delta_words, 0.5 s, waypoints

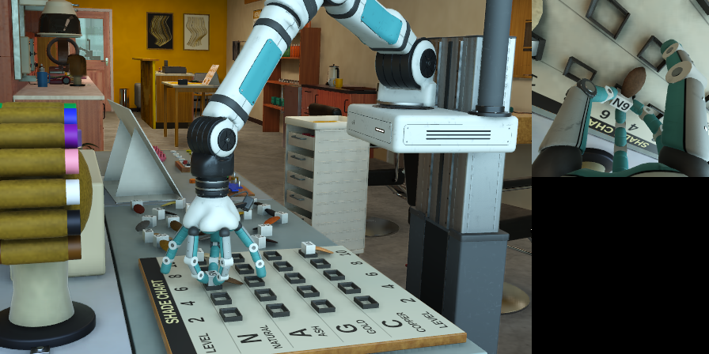R -90 393 1141, 0 100 0, -5 0 -100, 23, tips 0 -20 144, 88 -29 145, 13 17 145, -10 14 143, -89 -29 145. Base. Camera 433, 0 18 98, 100 -2 0

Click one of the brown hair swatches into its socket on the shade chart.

R up 3 away 1 tipaway 0 close 15t500527483i501500500m483478485r513482487l500500500 B500500500
